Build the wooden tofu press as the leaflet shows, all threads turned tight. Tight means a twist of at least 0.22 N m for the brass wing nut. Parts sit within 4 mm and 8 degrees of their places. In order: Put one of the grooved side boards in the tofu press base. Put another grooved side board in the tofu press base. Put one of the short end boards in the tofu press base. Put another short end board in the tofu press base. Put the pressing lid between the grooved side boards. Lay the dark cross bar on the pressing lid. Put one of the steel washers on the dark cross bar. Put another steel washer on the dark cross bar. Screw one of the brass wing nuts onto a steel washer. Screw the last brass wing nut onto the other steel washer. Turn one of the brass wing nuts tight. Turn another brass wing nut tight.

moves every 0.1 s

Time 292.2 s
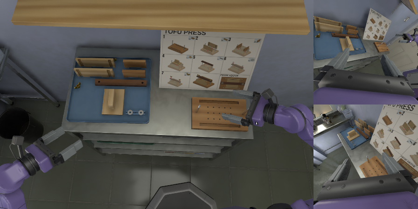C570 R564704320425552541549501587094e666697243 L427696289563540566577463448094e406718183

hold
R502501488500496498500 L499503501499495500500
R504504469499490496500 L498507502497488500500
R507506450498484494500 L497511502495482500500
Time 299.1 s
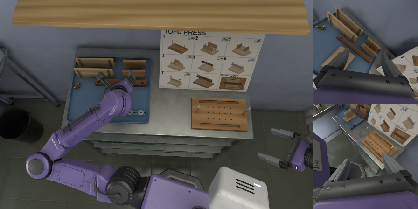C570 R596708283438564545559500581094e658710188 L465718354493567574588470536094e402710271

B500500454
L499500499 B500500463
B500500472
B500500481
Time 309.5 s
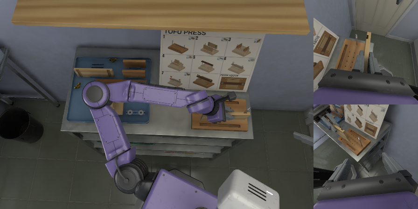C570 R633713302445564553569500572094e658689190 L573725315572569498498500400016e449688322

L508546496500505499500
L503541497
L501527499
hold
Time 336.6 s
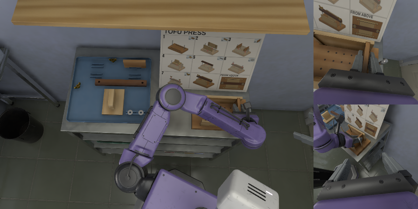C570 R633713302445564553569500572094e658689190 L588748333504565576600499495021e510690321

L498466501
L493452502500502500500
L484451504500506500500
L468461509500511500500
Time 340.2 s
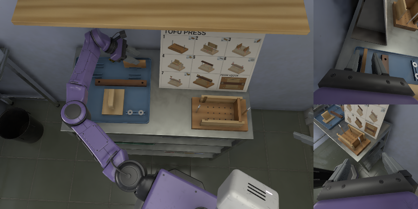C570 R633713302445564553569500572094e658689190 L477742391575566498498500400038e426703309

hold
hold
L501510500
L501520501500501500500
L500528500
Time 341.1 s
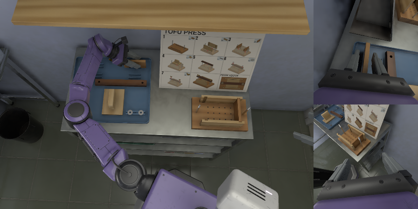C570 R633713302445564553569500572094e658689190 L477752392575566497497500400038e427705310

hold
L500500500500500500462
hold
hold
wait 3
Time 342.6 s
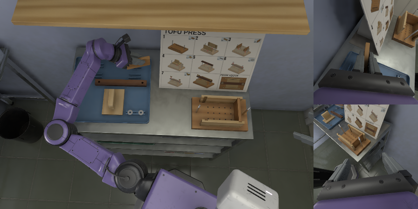C570 R633713302444564553569500572094e658689190 L484728379572566520526501403015e414705294

L521487466500478499500
L523488466500478499500
L525489467499477499500
L528489468499477500500e494499483
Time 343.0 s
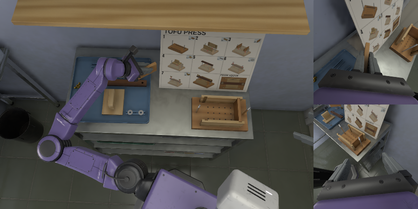C570 R633713302444564553569500572094e658689190 L492724367564566540552501415015e409709281

L531489469499477500500
L535489470499478500500
L539489472500478499500
L542489473500478499500
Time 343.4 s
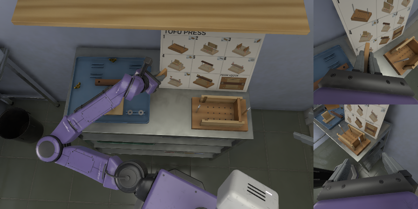C570 R633713302445564553569500572094e658689190 L505720357551566555574501432015e409707281

L546489474500477500500
L549488475500477500500
L552488476500477499500
L554489477500477499500
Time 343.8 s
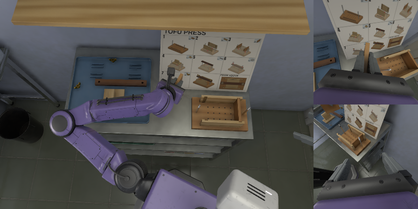C570 R633713302445564553569500572094e658689190 L523716347533566567590500455015e420700302

L555490477500478499500
L554491477500479500500
L552495478500480500500
L549500478500481500500
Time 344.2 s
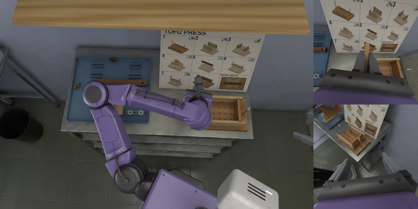C570 R633713303445564553569500572094e658689190 L542713340515566574598500481015e450686322

L540511482500484500500
L530521486500488500500
L517530492
L507533496500498500500
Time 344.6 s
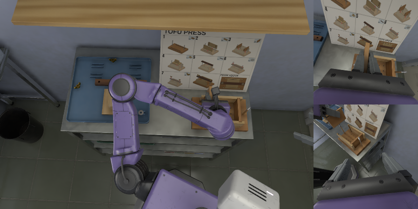C570 R633713302445564553569500572094e658689190 L552720335504566575600500494015e472680326

L501524499
hold
hold
hold
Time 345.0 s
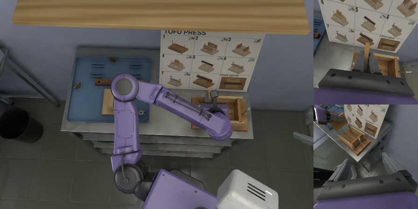C570 R633713302444564553569500572094e658689190 L552726335504566575600500494015e473682327

hold
L499500500
hold
hold
hold
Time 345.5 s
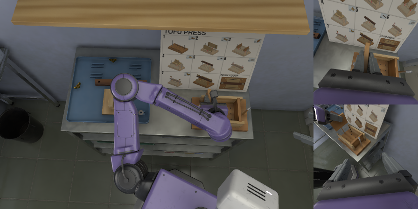C570 R633713302444564553569500572094e658689190 L552726335504566575600500494015e473682327

L501506500500500501500
L501511501501501501500
L501515501
L500514500500501501500
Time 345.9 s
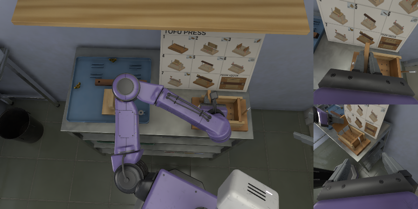C570 R633713302444564553569500572094e658689190 L552730335504565576600501494015e474684327

L500512500
L500510500
L499506500
hold
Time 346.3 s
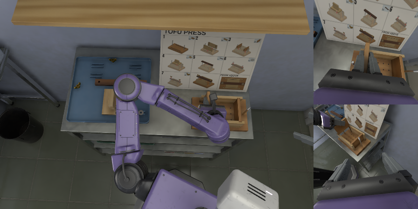C570 R633713302444564553569500572094e658689190 L552733335504566575600502493015e474685328

L498500500
L498501500
L499503500
L500505500
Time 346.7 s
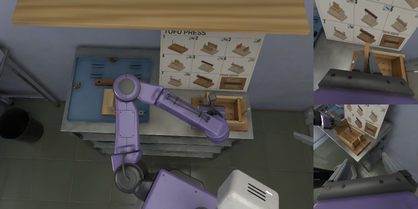C570 R633713302444564553569500572094e658689190 L552733335504566575600501493015e474686328

L500505500
hold
hold
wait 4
L500508500
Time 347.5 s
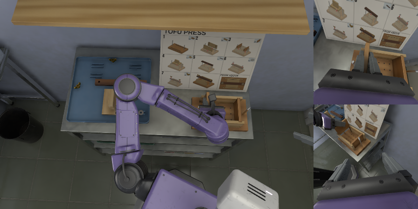C570 R633713302444564553569500572094e658689190 L552734335504566575600502493015e474686328

L500517500
L500524500
L500525500
L500524499
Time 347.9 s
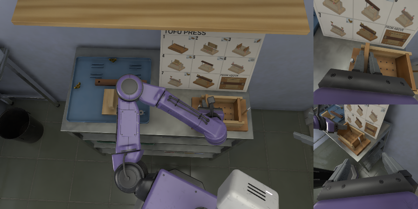C570 R633713302445564553569500572094e658689190 L552742335504566575600502493015e475690329

L500522499501501500500
L500515499
hold
L500502500
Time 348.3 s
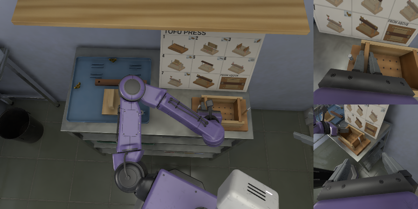C570 R633713302445564553569500572094e658689190 L552747335505565576600502493015e476692329

hold
hold
L500502500500500500510
L500502500500500500506
L500501500
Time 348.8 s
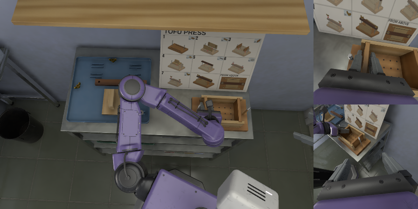C570 R633713302444564553569500572094e658690190 L552748335505565576600502492025e476693329

Le499504501
hold
hold
hold
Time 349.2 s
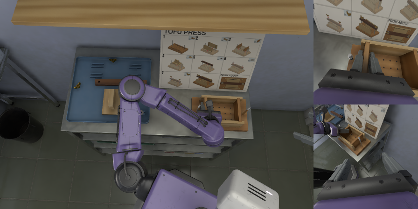C570 R633713302445564553569500572094e658689190 L552748335505565576600502492021e476694330

L500484500
L499466500
L498449501
L493445503499499500500
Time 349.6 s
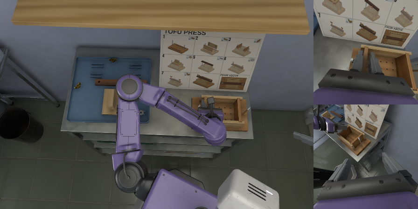C570 R633713302444564553569500572094e658689190 L552738335505565576600502492021e474689329

L479455512
L463469521498499500500
L450485528497500500500
L445495531497499500529
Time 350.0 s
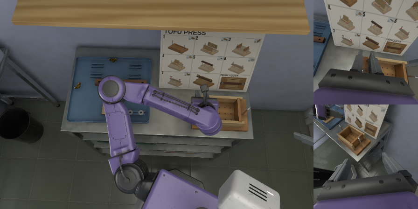C570 R633713302444564553569500572094e658689190 L541725341504567574600501493021e459686325

L444501530498499500500
L445504528498499500500
L444505525497499500500
L442506522497499500500
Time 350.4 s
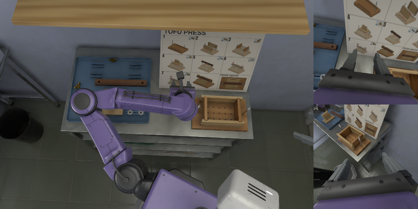C570 R633713302444564553569500572094e658689190 L521726352504569572600501494050e435694316

L439506518497498500500
L438506513
L438505507497499500500
L438505502497499500500
